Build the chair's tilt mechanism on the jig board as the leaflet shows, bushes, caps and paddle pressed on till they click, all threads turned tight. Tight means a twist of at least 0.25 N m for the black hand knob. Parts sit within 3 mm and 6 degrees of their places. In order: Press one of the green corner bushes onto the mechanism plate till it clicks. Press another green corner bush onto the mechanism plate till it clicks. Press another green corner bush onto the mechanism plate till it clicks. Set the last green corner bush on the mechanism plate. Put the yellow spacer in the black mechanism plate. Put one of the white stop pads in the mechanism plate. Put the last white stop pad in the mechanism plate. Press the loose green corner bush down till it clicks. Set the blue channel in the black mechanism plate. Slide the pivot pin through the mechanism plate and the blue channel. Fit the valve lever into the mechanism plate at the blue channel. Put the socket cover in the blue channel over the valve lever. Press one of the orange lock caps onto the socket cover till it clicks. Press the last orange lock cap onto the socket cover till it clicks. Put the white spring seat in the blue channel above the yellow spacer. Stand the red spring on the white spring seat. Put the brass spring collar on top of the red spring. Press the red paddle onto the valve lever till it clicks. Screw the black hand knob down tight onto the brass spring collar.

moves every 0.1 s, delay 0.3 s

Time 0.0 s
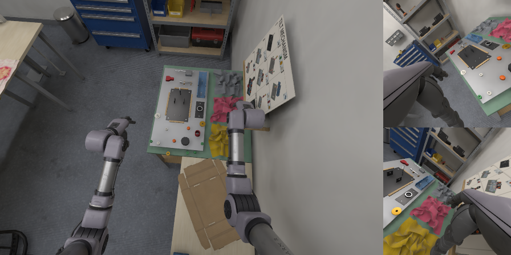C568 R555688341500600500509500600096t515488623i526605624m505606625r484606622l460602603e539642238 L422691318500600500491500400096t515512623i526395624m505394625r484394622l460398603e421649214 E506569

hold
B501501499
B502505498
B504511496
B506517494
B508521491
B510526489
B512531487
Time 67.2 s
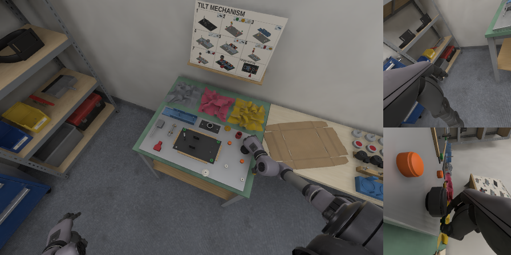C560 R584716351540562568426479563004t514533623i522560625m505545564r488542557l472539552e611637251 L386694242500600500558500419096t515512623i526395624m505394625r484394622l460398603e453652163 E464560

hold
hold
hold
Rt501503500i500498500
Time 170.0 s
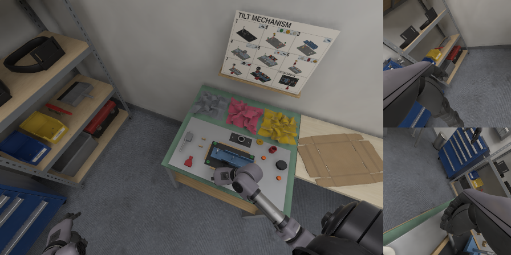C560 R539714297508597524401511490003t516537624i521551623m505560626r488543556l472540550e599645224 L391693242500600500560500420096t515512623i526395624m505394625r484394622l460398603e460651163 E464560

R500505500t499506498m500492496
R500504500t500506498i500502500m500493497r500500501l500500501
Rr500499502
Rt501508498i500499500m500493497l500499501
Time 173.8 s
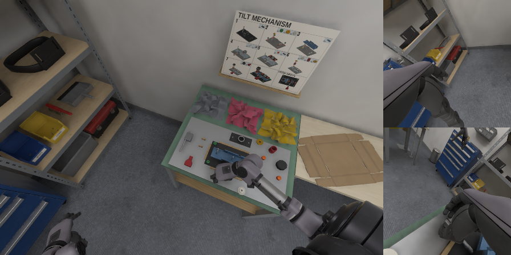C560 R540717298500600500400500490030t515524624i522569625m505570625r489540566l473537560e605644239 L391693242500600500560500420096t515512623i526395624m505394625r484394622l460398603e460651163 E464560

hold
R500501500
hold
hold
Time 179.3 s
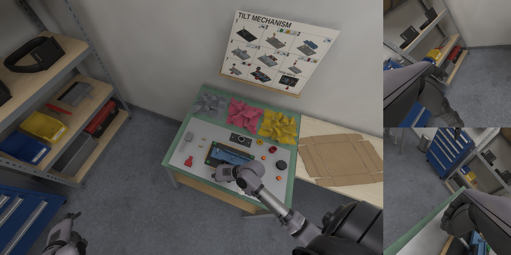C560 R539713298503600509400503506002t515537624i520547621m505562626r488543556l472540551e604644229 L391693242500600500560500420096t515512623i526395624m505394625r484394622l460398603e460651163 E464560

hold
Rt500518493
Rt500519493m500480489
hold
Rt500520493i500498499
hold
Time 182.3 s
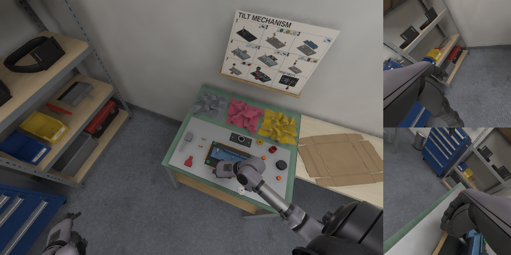C560 R541713303503600507401503512002t515536624i520546620m505561625r488543556l472540551e605643233 L391693242500600500560500420096t515512623i526395624m505394625r484394622l460398603e460651163 E464560

R506500514m500483491
R504500508t499516494
Rt499515495
Rm500482491
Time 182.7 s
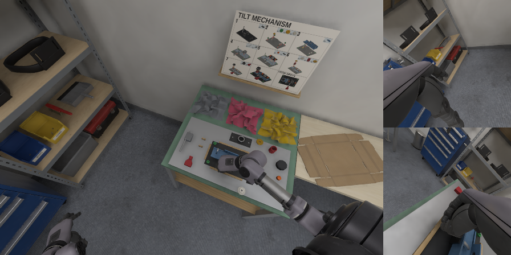C560 R543713310503600507401503512002t515536624i520546621m505561625r488543556l472540551e608642240 L391693242500600500560500420096t515512623i526395624m505394625r484394622l460398603e460651163 E464560

Rt499516494
hold
hold
R500500500
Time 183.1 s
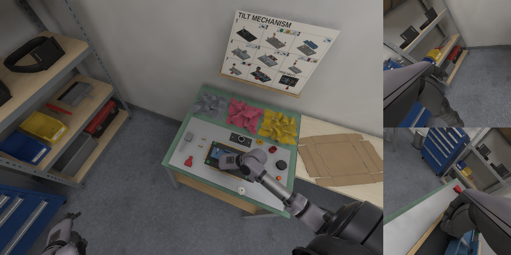C560 R544713311503600507401503512003t515536624i520547620m505561625r488543556l472540551e609642242 L391693242500600500560500420096t515512623i526395624m505394625r484394622l460398603e460651163 E464560

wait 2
R501500502t500517494i500499500m500481490
R501500503
R501500503
R501500502
R502500504t499516494m500483491
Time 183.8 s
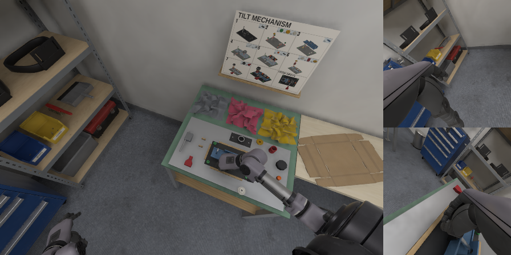C560 R544713311503600507401503512003t515536624i520547621m505561625r488543556l472540551e609642243 L391693242500600500560500420096t515512623i526395624m505394625r484394622l460398603e460651163 E464560

R502499506
R502499506
R502500504
R501500502
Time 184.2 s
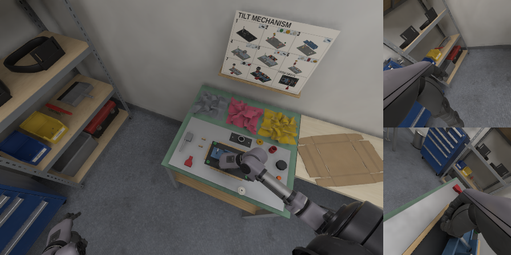C560 R545713313503600507401503512002t515536624i520546621m505561625r488543556l472540551e610642244 L391693242500600500560500420096t515512623i526395624m505394625r484394622l460398603e460651163 E464560

hold
hold
R501500503
R502500505
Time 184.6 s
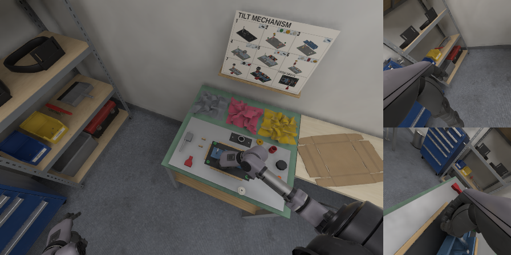C560 R545713314503600507401503512003t515536624i520546621m505561625r488543556l472540551e610641246 L391693242500600500560500420096t515512623i526395624m505394625r484394622l460398603e460651163 E464560

R503500506
R503500506
hold
hold
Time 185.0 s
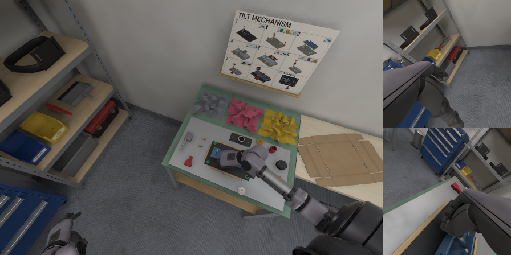C560 R546713316503600507401503512002t515536624i520546621m505561625r488543556l472540551e610641247 L391693242500600500560500420096t515512623i526395624m505394625r484394622l460398603e460651163 E464560

Rm500481490
hold
Rt499512496m500486493
Rt500504499m500495498
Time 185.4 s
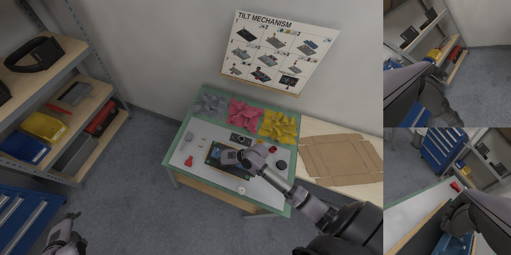C560 R546713317503600507401502512003t515536624i520546621m505562625r488543556l472540551e611641248 L391693242500600500560500420096t515512623i526395624m505394625r484394622l460398603e460651163 E464560

R500500501t500499500i500501500m500501500
hold
Rt500499500i500502500
Rm500501500
Rt500497500i500504501m500503500
Rt500492500i501513503m500507500r500499503l500499502
Rt500490500i502522504m500509499r500499505l500499504
Rt500492500i502524503m500506499r500499505l500499504
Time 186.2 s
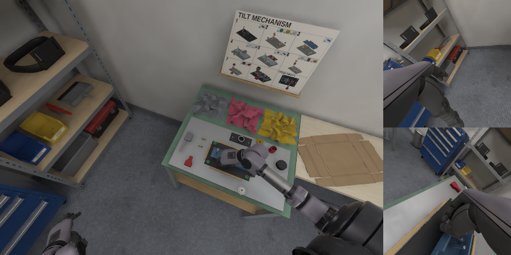C560 R546713317503600507401503512006t515534624i521548621m505564626r488543556l472540551e611641248 L391693242500600500560500420096t515512623i526395624m505394625r484394622l460398603e460651163 E464560

Ri501512502m500501500r500499506l500499505
Ri500502501r500499505l500499504
Rr500499504l500499504
Rr500499503
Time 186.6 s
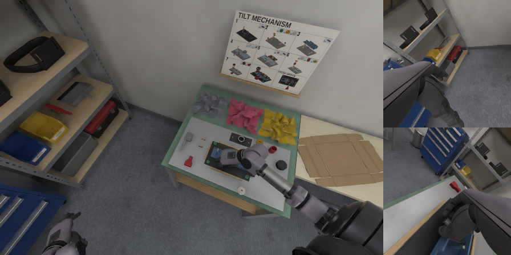C560 R546713317503600508401503512030t515525624i522568625m505572625r488542560l473539554e610641248 L391693242500600500560500420096t515512623i526395624m505394625r484394622l460398603e460651163 E464560

R500500499
hold
R500500499
R499500498
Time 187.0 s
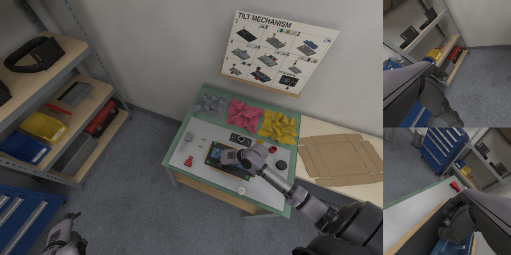C560 R546713317503600508401503512032t515523624i523570626m505571626r489540565l473538559e610641248 L391693242500600500560500420096t515512623i526395624m505394625r484394622l460398603e460651163 E464560

R499500497
hold
hold
hold
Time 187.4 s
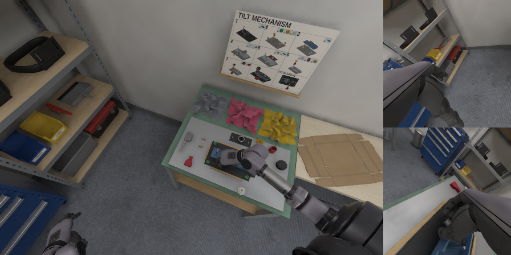C560 R546713317503600508401503512032t515523624i523570626m505571626r489540566l473538559e611641248 L391693242500600500560500420096t515512623i526395624m505394625r484394622l460398603e460651163 E464560

R500489500
R499477499
R500471500
R500473500
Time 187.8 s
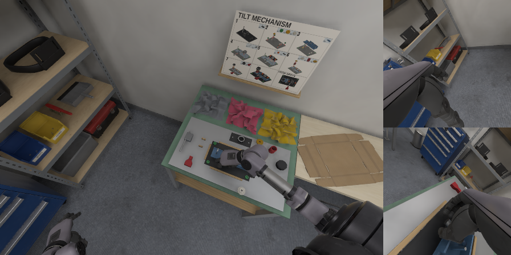C560 R546713316503600507401503512032t515523624i523570626m505571626r489540566l473538559e610641247 L391693242500600500560500420096t515512623i526395624m505394625r484394622l460398603e460651163 E464560

R500483500
R500494500
hold
hold
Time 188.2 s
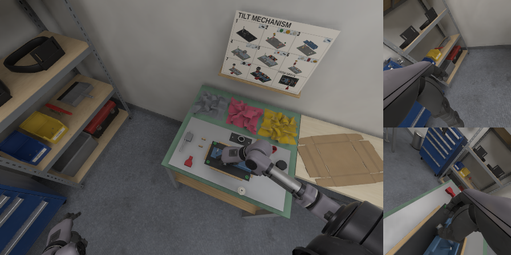C560 R546701316504600508401503512032t515523624i523570626m505571626r489540566l473538559e617636249 L391693242500600500560500420096t515512623i526395624m505394625r484394622l460398603e460651163 E464560

hold
Rt500496501i500505501m500496498
Rt500486502i502516502m500483486
Rt500474501i503527501m500473467
Rt500470498i503528498m500480461
Rt500477497i502519497m500491469
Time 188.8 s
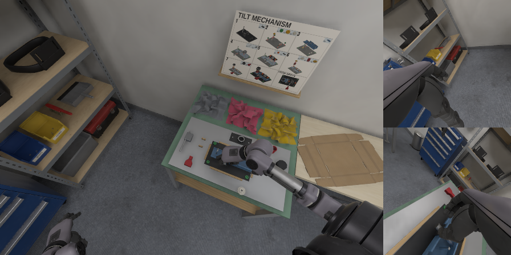C560 R546700316503600508401503512033t515523625i523571626m505570625r489540566l473538559e618636250 L391693242500600500560500420096t515512623i526395624m505394625r484394622l460398603e460651163 E464560

Rm500498480
hold
hold
R495489504500501500500t500501500i499496501m500500498
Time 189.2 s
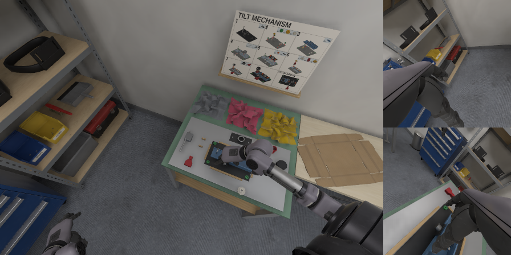C560 R546700316503600508401503512065t515492624i526602626m505544585r489540566l473538559e618636250 L391693242500600500560500420096t515512623i526395624m505394625r484394622l460398603e460651163 E464560

R489479510t500505501i499492501
R477481521499502501500t500508502i499490501
R468490529498504501500t500510501i499490500
R461496533498504501500t500511501i499490500
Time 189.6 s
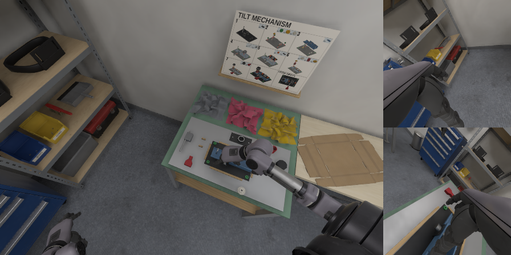C560 R545699316504600507401503512070t515488623i526604625m505543575r489540566l473538559e618635251 L391693242500600500560500420096t515512623i526395624m505394625r484394622l460398603e460651163 E464560

R462500534499504501500t500511500i499489500
R462501534499504501500t500510500i499490500
R462501534499504501500t500510500i500496500
R462500534499504501500t500503500i500497500
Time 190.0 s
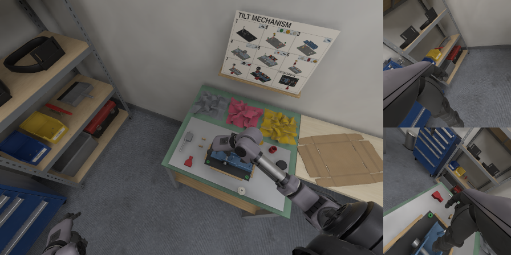C560 R532693327502600505401502517053t515499625i524591626m505543574r489540566l473538559e602644258 L391693242500600500560500420096t515512623i526395624m505394625r484394622l460398603e460651163 E464560

R462501534499504500500t500502500
R462502534499504500500t500501500
R463506533499504501500
R469517528499504501500t500502500
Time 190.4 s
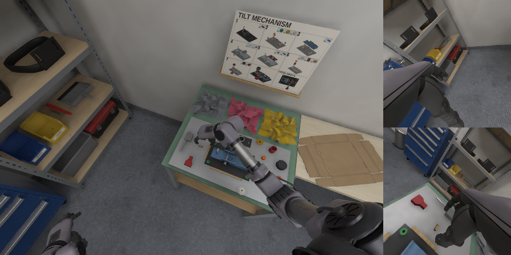C560 R515694342501600502403500522038t515510625i524582626m505543574r489540566l473538559e578649267 L391693242500600500560500420096t515512623i526395624m505394625r484394622l460398603e460651163 E464560

R477527521500503501500i500496500
R488531511t501511499i499486498m500500498r500500498l500500499
R497527504501501500500t500501500i500501500m500501500r500500499l500500501
R501517500i501504500m500500501r500500501
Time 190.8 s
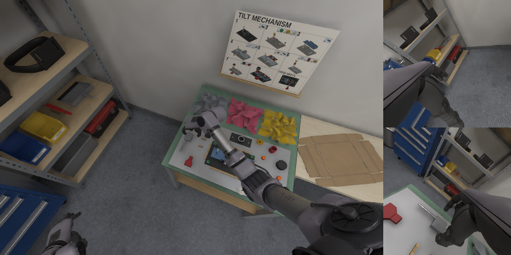C560 R500697355500600500404500528036t515511625i524581626m505543574r489540566l473538559e557645278 L391693242500600500560500420096t515512623i526395624m505394625r484394622l460398603e460651163 E464560

Rm500500501r500500501l500500501
hold
Ri500501500
hold
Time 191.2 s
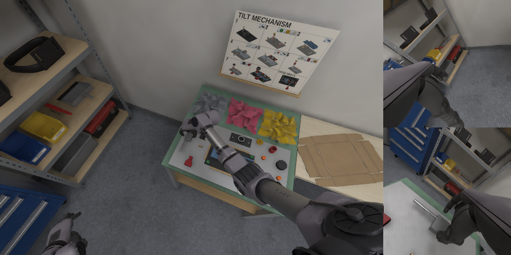C560 R496708358500600500404500529031t515515625i523578626m505544574r489540565l473538560e552643282 L391693242500600500560500420096t515512623i526395624m505394625r484394622l460398603e460651163 E464560

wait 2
R499508500
R497516500
R497517500
R499513500
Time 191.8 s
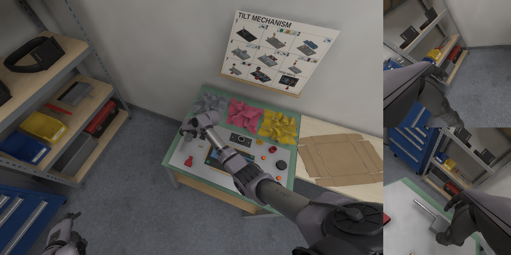C560 R496708358500600500404500530034t515512625i524580626m505544574r489540566l473538560e552643281 L391693242500600500560500420096t515512623i526395624m505394625r484394622l460398603e460651163 E464560

R500507500500501500500
hold
hold
hold
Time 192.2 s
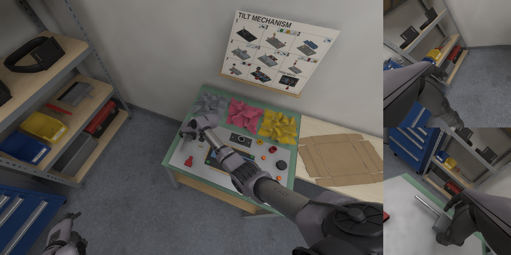C560 R495715358500600500404500530034t515512625i524580626m505544574r489540566l473538560e549641283 L391693242500600500560500420096t515512623i526395624m505394625r484394622l460398603e460651163 E464560

Rt500503500i500497500
Rt500505500i499495500
hold
Rt500504500i500495500
Rt500504500i499495500
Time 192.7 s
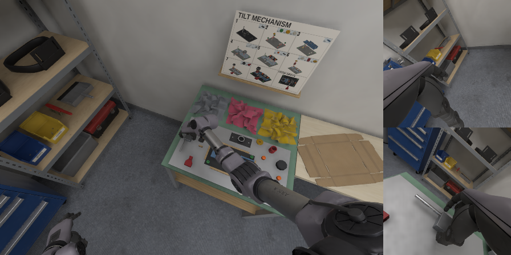C560 R495715358500600500405500530033t515514625i523579626m505544574r489540566l473538560e549641283 L391693242500600500560500420096t515512623i526395624m505394625r484394622l460398603e460651163 E464560

Rt500504500i500495500
Rt500505500i500495500
Rt500502500i500498500
Rt501513497i499488497m500500498r500500498l500500498
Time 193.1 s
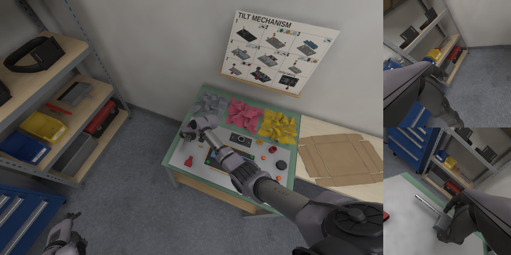C560 R495715358500600500405500530025t515518625i523573626m505544574r489540566l473538560e549641283 L391693242500600500560500420096t515512623i526395624m505394625r484394622l460398603e460651163 E464560

Rt502524493i498477492m500500497r500500497
Rt503532490i497470488m500500497r500500497l500500497
R500500500m500500497r500500497
R500491500t506531490i497470488m500500497r500500497l500500498
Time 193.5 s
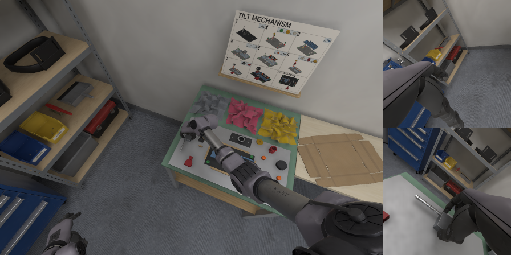C560 R495715358500600500405500530022t514520625i523571626m505544573r489540565l473538559e549641283 L391693242500600500560500420096t515512623i526395624m505394625r484394622l460398603e460651163 E464560

R500476500t508531490m500500497r500500497l500500498
R500461501m500500497r500500497l500500498
R502451500
R510451495501500500500m500500497r500501497l500501498
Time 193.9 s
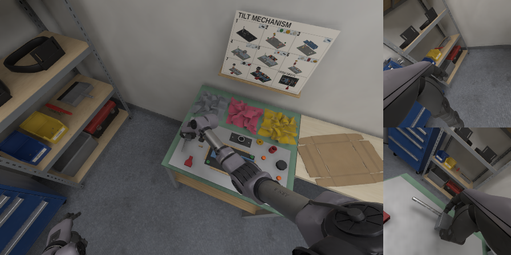C560 R495712358500600500405500530019t511522624i523570625m505544569r489540561l473538556e550642283 L391693242500600500560500420096t515512623i526395624m505394625r484394622l460398603e460651163 E464560

R524461486501501499500
R537476478502501499500t508531490m500500497l500501498
R544490475503501499500r500501499l500501498
R547499473503502499500
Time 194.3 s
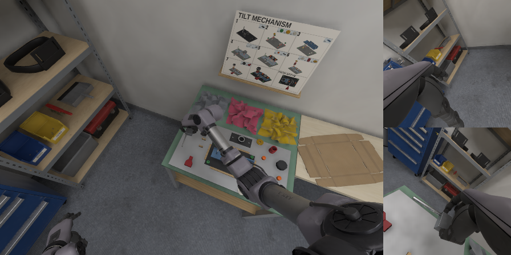C560 R498693356500600502405499531020t512522624i523570625m505544566r488541558l473538554e555645279 L391693242500600500560500420096t515512623i526395624m505394625r484394622l460398603e460651163 E464560

R547502473503502499500m500501499r500501499l500501498
R547502473503502499500
R547502473503502499500
R548502473503502499500
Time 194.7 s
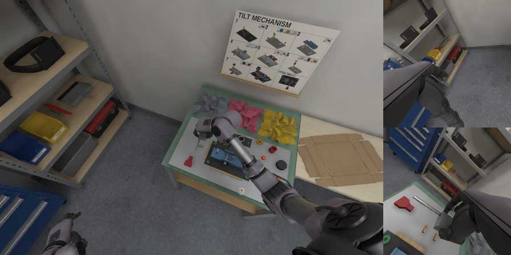C560 R518689346502600506406499533020t513522624i523570625m505544564r488542557l472539552e577649269 L391693242500600500560500420096t515512623i526395624m505394625r484394622l460398603e460651163 E464560

R547502473503502499500
R546502473503502499500
R547502473503502498500
R545507474503501499500
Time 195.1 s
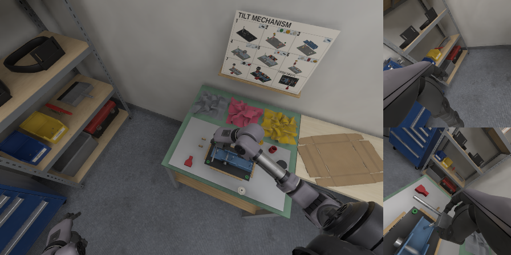C560 R539690335503599511407499536020t513522624i523570625m505545563r488542556l472540551e605642259 L391693242500600500560500420096t515512623i526395624m505394625r484394622l460398603e460651163 E464560

R539515477502501499500
R529522482502501499500
R516526490
R505521497t508531490i497469488r500501500
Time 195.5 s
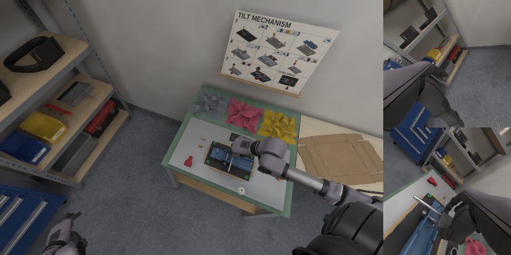C560 R558692324505599516408499538020t513522624i523570625m505545563r488542556l472540551e631622254 L391693242500600500560500420096t515512623i526395624m505394625r484394622l460398603e460651163 E464560

R500510500
R500502501
hold
hold
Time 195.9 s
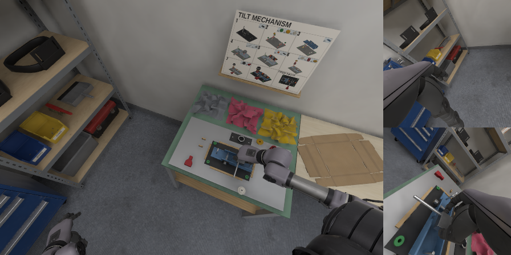C560 R565702320506598517408499539020t514522624i523570625m505545563r488543556l472540551e633621248 L391693242500600500560500420096t515512623i526395624m505394625r484394622l460398603e460651163 E464560

hold
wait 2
R500503498502499499500
R500506497504498498500
R499506497
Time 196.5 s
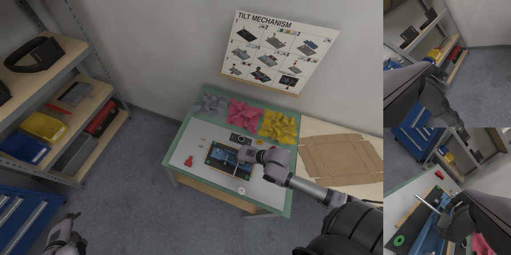C560 R565702320506598517408499539021t515521624i523570625m505545563r488543556l472540551e633622247 L391693242500600500560500420096t515512623i526395624m505394625r484394622l460398603e460651163 E464560

R500503499
R500501499
hold
R499500498497501501500
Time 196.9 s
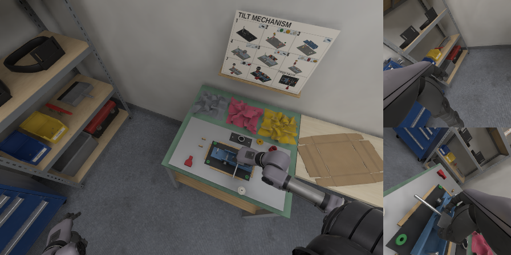C560 R564704319507598521407499537021t515521624i523570625m505545563r488543556l472540551e631624244 L391693242500600500560500420096t515512623i526395624m505394625r484394622l460398603e460651163 E464560

R500500500495501502500
R501500502493500503500
R501501502493500503500
R501501502493500504500
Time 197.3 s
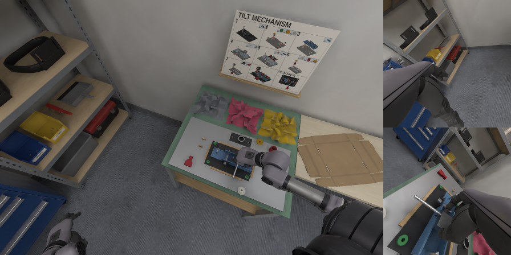C560 R564704319507598518407499538021t515521624i523570625m505545563r488543556l472540551e631624244 L391693242500600500560500420096t515512623i526395624m505394625r484394622l460398603e460651163 E464560

R501500502493500504500
R501500502493500503500
R500501502494500502500
R500502501
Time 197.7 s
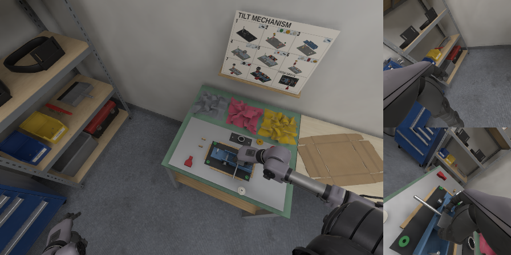C560 R565705319502600508407499538021t515521624i523570625m505545563r488543556l472540551e632621250 L391693242500600500560500420096t515512623i526395624m505394625r484394622l460398603e460651163 E464560

R500502501
R500501501501500499500
R500501501502499499500
hold
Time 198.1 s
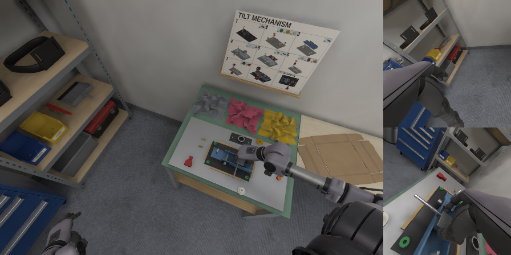C560 R565706320499600501407499538021t515521624i523570625m505545563r488543556l472540551e633620255 L391693242500600500560500420096t515512623i526395624m505394625r484394622l460398603e460651163 E464560

hold
hold
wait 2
Rt504531490
hold
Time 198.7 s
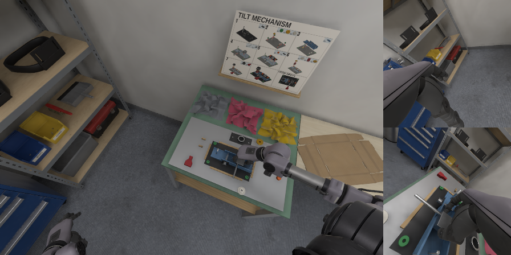C560 R565706320500600503407499537021t516521624i523570625m505545563r488543556l472540551e632621254 L391693242500600500560500420096t515512623i526395624m505394625r484394622l460398603e460651163 E464560

hold
R501501499501500500500
R501503499
R500504499
R499504500
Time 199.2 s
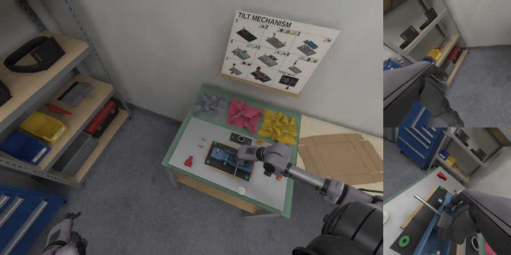C560 R565706320500600503407499537021t514522624i523570625m505545563r488543556l472540551e632621254 L391693242500600500560500420096t515512623i526395624m505394625r484394622l460398603e460651163 E464560

hold
Rt507531490
R500500500
hold
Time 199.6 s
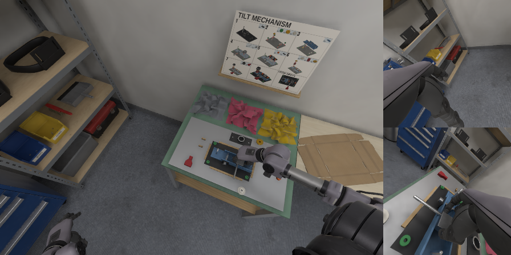C560 R565708319500600504407499537020t513522624i523570625m505545563r488543556l472540551e631622253 L391693242500600500560500420096t515512623i526395624m505394625r484394622l460398603e460651163 E464560

R500501500
R500504500
R500508500
R500506500
